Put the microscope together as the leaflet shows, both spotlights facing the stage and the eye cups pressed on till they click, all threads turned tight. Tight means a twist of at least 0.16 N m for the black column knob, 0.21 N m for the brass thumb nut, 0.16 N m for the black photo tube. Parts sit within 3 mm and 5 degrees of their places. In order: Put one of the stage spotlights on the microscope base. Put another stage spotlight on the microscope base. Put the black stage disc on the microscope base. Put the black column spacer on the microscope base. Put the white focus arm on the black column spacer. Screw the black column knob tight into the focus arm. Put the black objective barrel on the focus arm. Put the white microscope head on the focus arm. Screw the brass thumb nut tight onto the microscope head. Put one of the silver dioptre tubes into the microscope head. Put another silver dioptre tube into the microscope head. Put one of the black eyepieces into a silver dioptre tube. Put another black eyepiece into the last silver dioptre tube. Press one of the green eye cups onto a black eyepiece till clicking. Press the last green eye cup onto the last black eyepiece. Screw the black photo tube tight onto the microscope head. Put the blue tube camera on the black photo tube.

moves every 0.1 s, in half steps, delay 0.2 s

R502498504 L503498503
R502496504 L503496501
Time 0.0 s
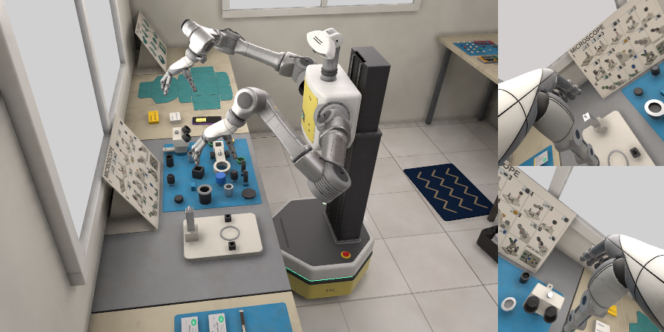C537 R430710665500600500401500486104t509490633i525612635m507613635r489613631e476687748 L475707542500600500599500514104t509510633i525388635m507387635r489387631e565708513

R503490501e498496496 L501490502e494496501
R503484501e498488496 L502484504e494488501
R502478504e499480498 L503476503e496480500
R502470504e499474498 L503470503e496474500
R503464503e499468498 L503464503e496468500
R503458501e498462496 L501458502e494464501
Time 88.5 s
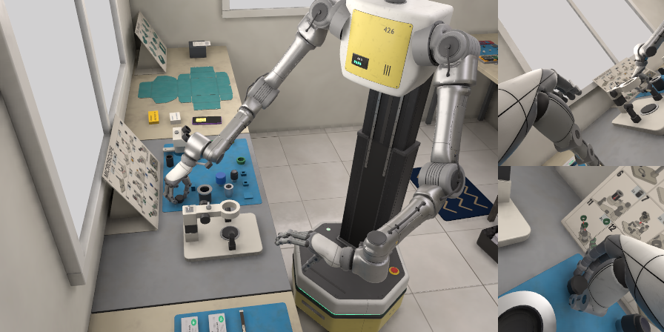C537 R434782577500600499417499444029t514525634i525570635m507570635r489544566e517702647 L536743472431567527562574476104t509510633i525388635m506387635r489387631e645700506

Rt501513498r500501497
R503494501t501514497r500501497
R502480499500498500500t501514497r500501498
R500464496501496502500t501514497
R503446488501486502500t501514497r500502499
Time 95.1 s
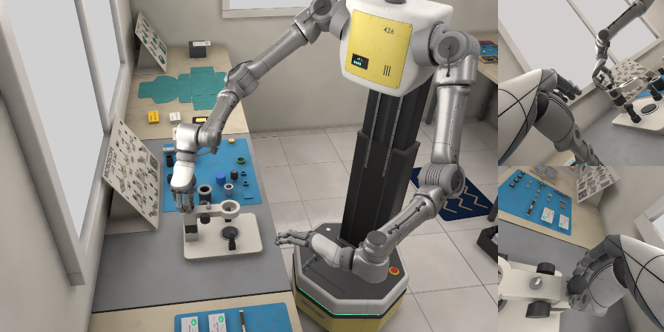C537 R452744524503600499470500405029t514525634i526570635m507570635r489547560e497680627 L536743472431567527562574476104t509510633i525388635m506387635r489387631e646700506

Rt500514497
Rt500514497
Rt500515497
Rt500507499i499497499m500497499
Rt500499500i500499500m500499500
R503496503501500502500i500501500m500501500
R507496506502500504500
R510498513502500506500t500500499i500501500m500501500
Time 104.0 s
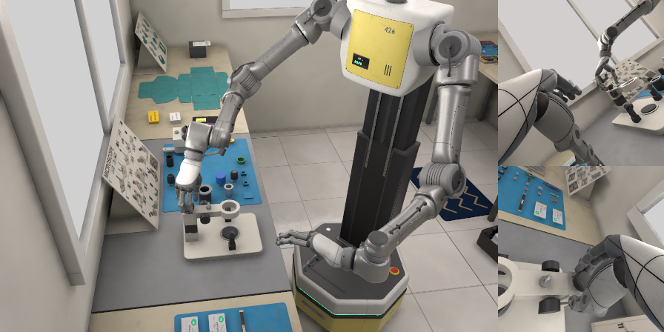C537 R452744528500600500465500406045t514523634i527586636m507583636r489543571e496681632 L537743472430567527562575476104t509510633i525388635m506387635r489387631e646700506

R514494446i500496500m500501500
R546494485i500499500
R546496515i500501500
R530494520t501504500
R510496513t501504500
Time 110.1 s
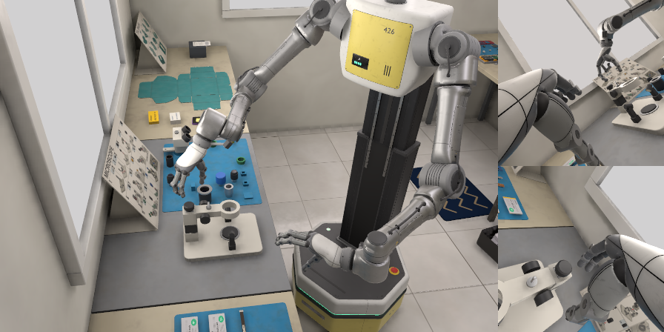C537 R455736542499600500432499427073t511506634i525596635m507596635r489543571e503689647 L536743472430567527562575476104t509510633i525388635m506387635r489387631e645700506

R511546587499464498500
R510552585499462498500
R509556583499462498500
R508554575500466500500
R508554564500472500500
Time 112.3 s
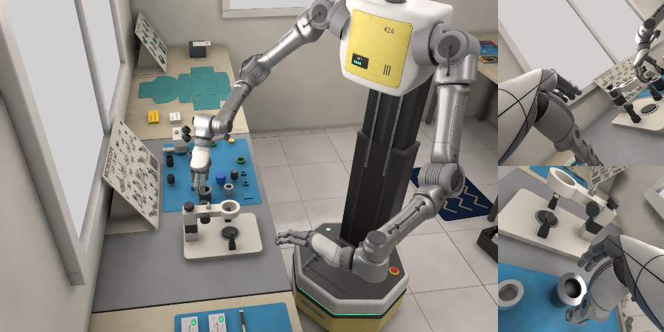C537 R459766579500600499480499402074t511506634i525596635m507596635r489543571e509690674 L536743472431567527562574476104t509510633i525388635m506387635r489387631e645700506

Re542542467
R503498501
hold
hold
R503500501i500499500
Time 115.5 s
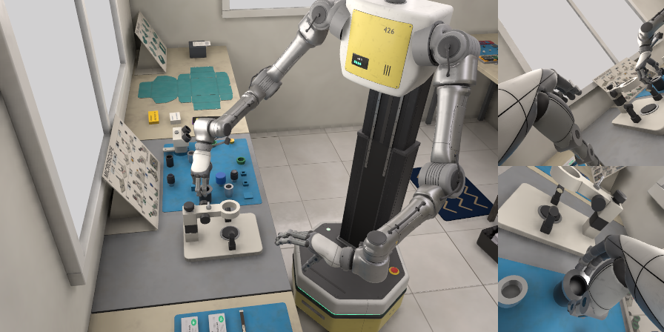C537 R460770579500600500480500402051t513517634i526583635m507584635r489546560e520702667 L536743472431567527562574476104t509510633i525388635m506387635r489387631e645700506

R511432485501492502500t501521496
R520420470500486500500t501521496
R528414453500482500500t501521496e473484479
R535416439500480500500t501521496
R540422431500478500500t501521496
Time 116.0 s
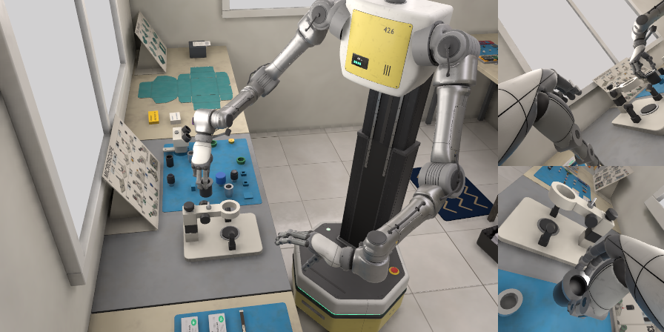C537 R462755574499600500487500401051t513517634i526583635m507584635r489546560e516698668 L536743472431567527562574476104t509510633i525388635m506387635r489387631e645700506

R546430424500478500500t501521496
R549436420500478500500t501521496
R551442420500478500500t501521496
R550446418500480500500t501521496
R550456418500480500500t501521496
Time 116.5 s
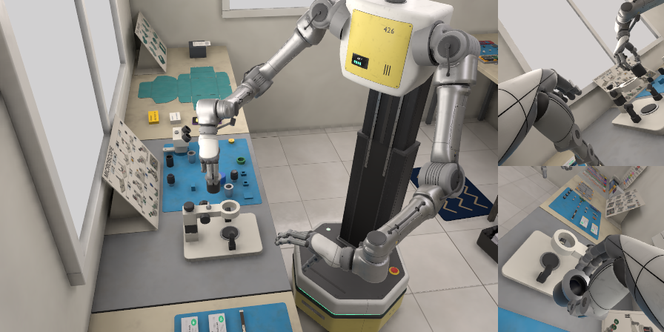C537 R473736554498600500507501400051t513517634i526583635m507584635r489546560e509695654 L536743472431567527562574476104t509510633i525388635m506387635r489387631e645700506

R547466421499482498500t501521496
R541480433497486499500t501521496
R533496445498492501500t501521496
R524508464t501521496
R513518484t501521496
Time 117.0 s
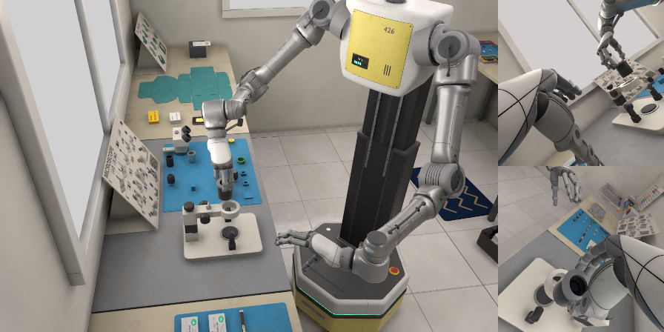C537 R484728535498600500522501402051t513517634i526583635m507584635r489546560e506692640 L536743472431567527562574476104t509510633i525388635m506387635r489387631e645700506

R506516498t501521496
R501508502t501521496
Rt501521496
Rt501521496
Rt501521496
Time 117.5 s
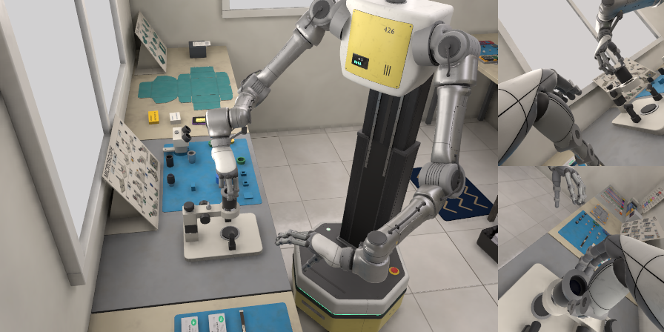C537 R486732530498600500523501403051t513517634i526583635m507584635r489546560e507693635 L536743472431567527562574476104t509510633i525388635m506387635r489387631e645700506

R502498504t501521496
R502502504t501521496
R501506502t501521496
R501506502t501521496
R501504502t501521496
R501504502t501521496
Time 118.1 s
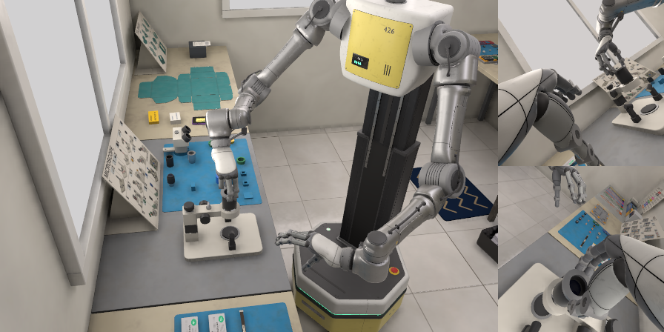C537 R486733530498600500523500403051t513517634i526583635m507584635r489546560e508694635 L536743472431567527562574476104t509510633i525388635m506387635r489387631e645700506

R503504501t501521496
R502504504t500521496
R502502504t500521496
R501500502t500521496
R501500502t500521496e505504491
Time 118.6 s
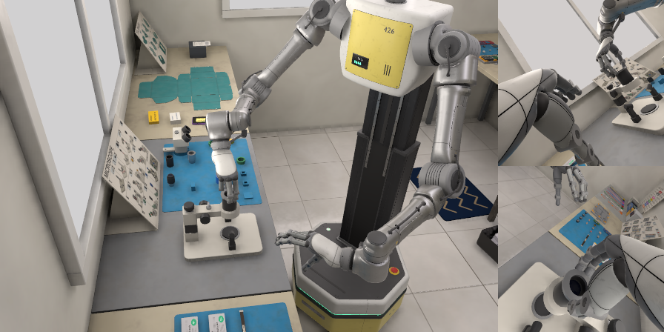C537 R486735530498600500523501403051t513517634i526583635m507584635r489546560e508694635 L536743472431567527562574476104t509510633i525388635m506387635r489387631e645700506

R501500502t500521496
R503500501t500521496
R503500501t500521496
Rt500521496
Rt500521496
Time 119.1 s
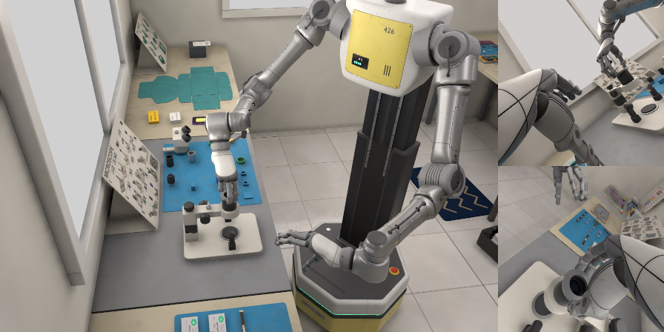C537 R486736530498600500523500403051t513517634i526583635m507584635r489546560e509695635 L536743472431567527562574476104t509510633i525388635m506387635r489387631e646700506

Rt500521496
R501502502t500521496
R502512504t500521496
R503522503t500521496
R503530501t500521496
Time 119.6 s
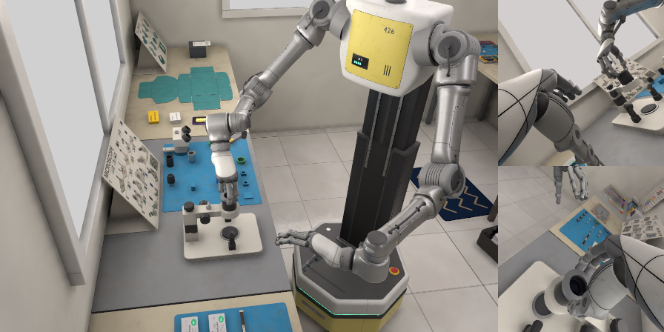C537 R486737530498600500523500403051t513517634i526583635m507584635r489546560e509695635 L536743472431567527562574476104t509510633i525388635m506387635r489387631e646700506

R501530502t500521496
R501526502t500521496
R501520502t500521496
R501514502t500521496
R501508502t500521496
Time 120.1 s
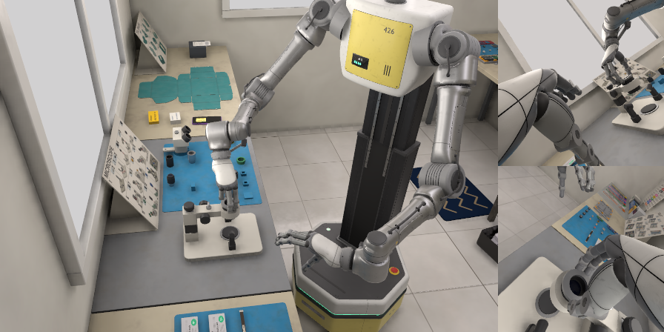C537 R486745530498600500523501403051t513517634i526583635m507584635r489546560e512697635 L536743472431567527562574476104t509510633i525388635m506387635r489387631e646700506

Rt500521496
Rt500521496
Rt500521496
Rt500521496
R501500502t500511499i499494500m500495499
Rt500501500i500500501m500500501
Rt500499500i500501500m500501500
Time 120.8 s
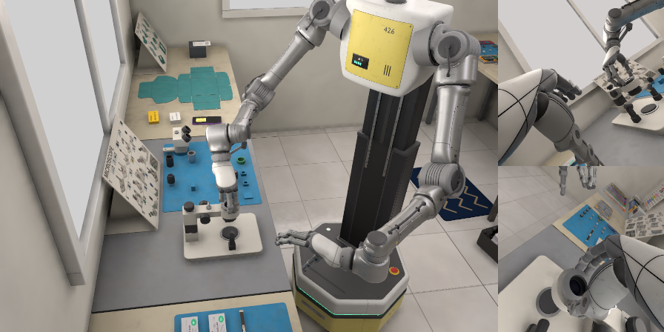C537 R486746530498600500523500403051t513516634i526583635m507584635r489546560e512697634 L536743472431567527562574476104t509510633i525388635m506387635r489387631e645700506

hold
Rt500500499i500501499m500502500
Rt500499500i500502500m500502500
Rt499495500i500505500m500507500
Rt499493500i500508500m500511500r500498505
Rt499491500i500510500m500516500
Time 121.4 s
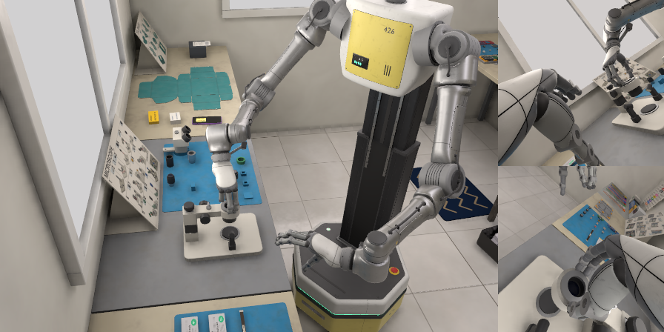C537 R486746530498600500523500403055t513514634i526586635m507585635r489546560e512697634 L536743472431567527562574476104t509510633i525388635m506387635r489387631e645700506

Rt498490500i500511500m500514500r500499506
Rt498490500i500511500m500510500r500499506
Rt499491500i499509500m500506500r500499506
Rt499495500
Rm500501500
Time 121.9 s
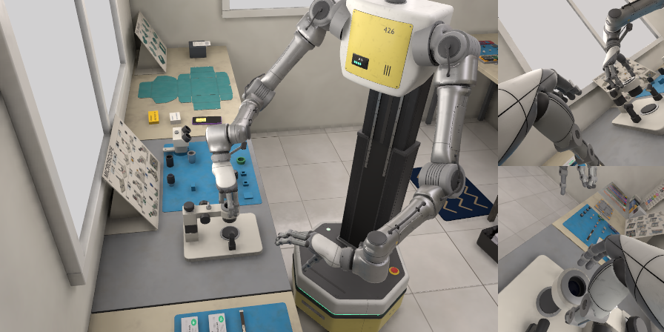C537 R486747530498600500523500403087t510500634i526602636m507604635r489544568e512697634 L536743472431567527562574476104t509510633i525388635m506387635r489387631e645700506

R501488506i500501500
R498470510
R488464529498502501500
R475472559498506501500
R464482585500514500500
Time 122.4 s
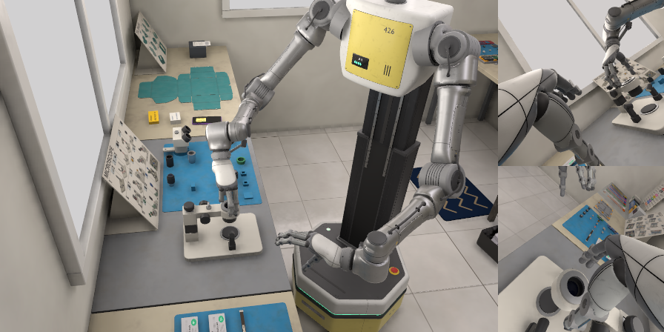C537 R486743531498600500523500403093t510496634i525606636m507606635r489543571e510696637 L536743472431567527562574476104t509510633i525388635m506387635r489387631e645700506

R457490597501524502500
R455494598499532503500
R458498594499536503500e528514575
R459500593499538503500e533514566
R459502592499538503500e533512562
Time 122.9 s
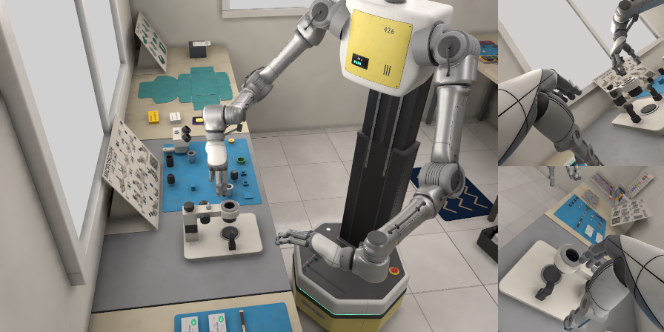C537 R475739554496600499503499400093t510496634i525606636m507606635r489543571e514698659 L536743472431567527562574476104t509510633i525388635m506387635r489387631e645700506

R457502592500538504500e533510558
R457502592502538504500e535510552
R459502592502538504500
R461504591502538504500
R461506591502538504500
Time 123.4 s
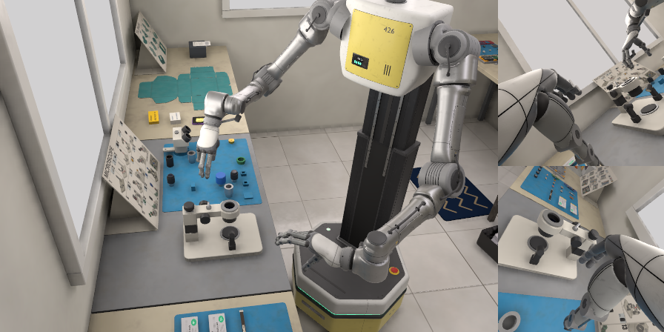C537 R464740578493600500468498405093t510496634i525606636m507606635r489543571e524701676 L536743472431567527562574476104t509510633i525388635m506387635r489387631e645700506

R459506592502538504500
R459506592502538506500
R459508592502538506500
R459508592502538504500
R460508589502538504500
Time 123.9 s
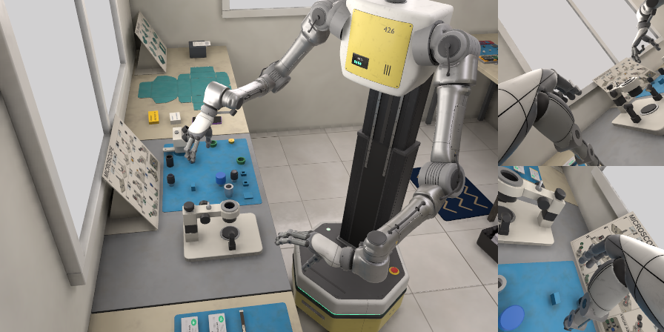C537 R453741603491600503438497422093t510496634i525606636m507606635r489543571e533703685 L536743472431567527562574476104t509510633i525388635m506387635r489387631e645700505

R460508589504538505500
R461510591504538505500
R459510592503538503500
R458512590503538503500
R458512590503538503500
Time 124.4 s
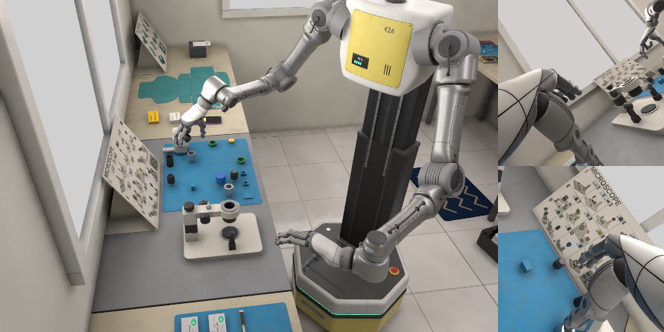C537 R442743628490599508415496448093t510496634i525606636m507606635r489543571e539704688 L536743472431567527562574476104t509510633i525388635m506387635r489387631e645700505

R458514590503538503500
R460514589505534502500
R464516583505526502500
R468518572503518503500
R473520559501510502500
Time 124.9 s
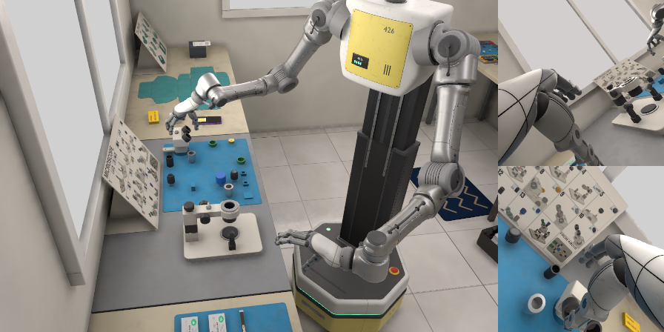C537 R431747652492599513402495478093t510496634i525606636m507606635r489543571e539704687 L536743472431567527562574476104t509510633i525388635m506387635r489387631e645700505

R481520543501504502500
R491520524
R498516510
hold
hold
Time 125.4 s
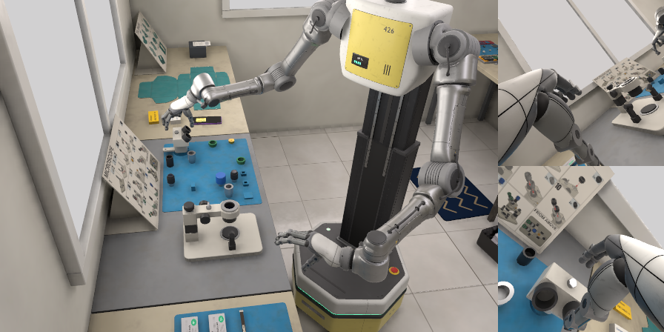C537 R425753664492599514401495485093t510496634i525606636m507606635r489543571e537703688 L536743472431567527562574476104t509510633i525388635m506387635r489387631e645700505

hold
hold
R504522500500502500500t501503500i500497500m500496500
R506544499t501505500i500496500m500494500
R506554499500500500500i500496500
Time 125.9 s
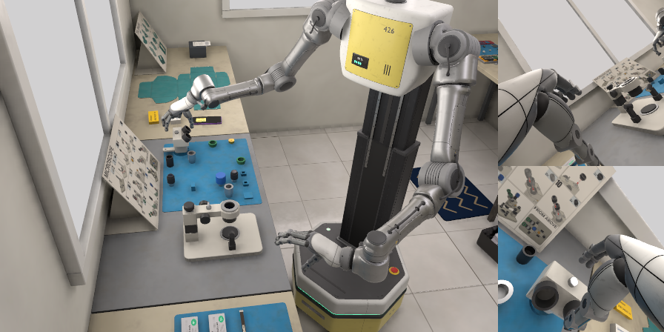C537 R425755665492599514401495485092t510497634i525605636m507605635r489543571e538704687 L536743472431567527562574476104t509510633i525388635m506387635r489387631e645700505

R505552502t501504500i500496500m500495500
R504542500t501505500i500496500m500495500
R503528501i500496500m500495500
R503512501t501505500i500496500m500495500
Rt501505500i500496500m500495500
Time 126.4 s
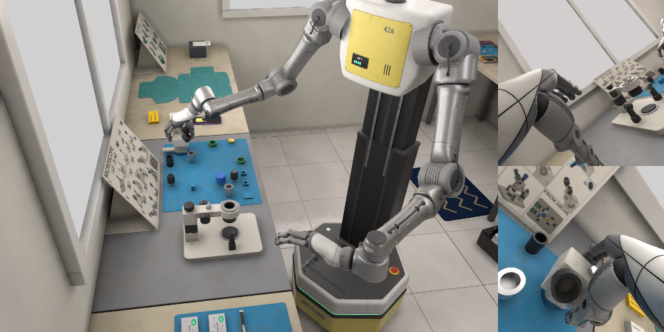C537 R426768665493599514401495485076t511505634i525598636m507596635r489543571e538706682 L536743472431567527562574476104t509510633i525388635m506387635r489387631e645700505

R502498499i500496500m500495500
Rt501505500i500496500m500495500
Rt501505500i500496500m500500501
Rt500499500i500496500m500501500
Rt500499500i500496500
Rt500507500i500498500m500496499
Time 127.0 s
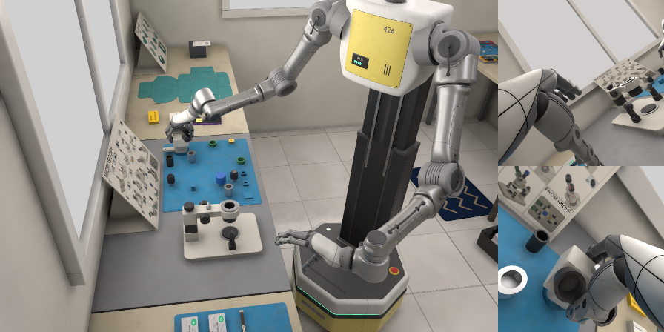C537 R425769664493599514401495485067t512509634i525591636m507592635r489543571e538706682 L536743472431567527562574476104t509510633i525388635m506387635r489387631e645700505

Rt501521498i500491499m500490498r500501498
Rt503533495i499485499m500484497r500500497
Rt503536493i499483498m500483497r500500497
Rt503536493i499481498m499482497r500500497
Rt503536493r500500497
Rt503536493r500500497
Rt503536492r500501497
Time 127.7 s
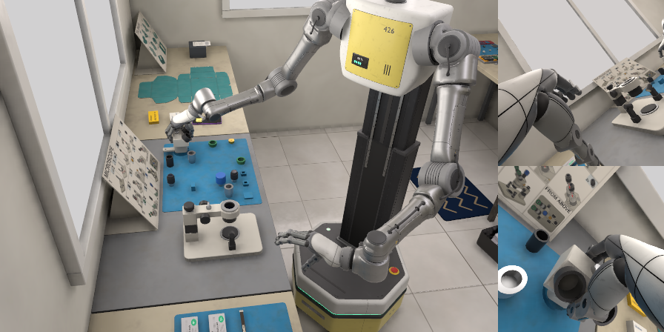C537 R425769665493599514401495485062t512512634i526590635m507590635r489544567e538706682 L536743472431567527562574476104t509510633i525388635m506387635r489387631e645700505

Rt503537492r500501497
R503494501t503537492r500501497
R502480499t503536492r500501497
R500462496t503536493m500482496
R508440479t503536493r500501498
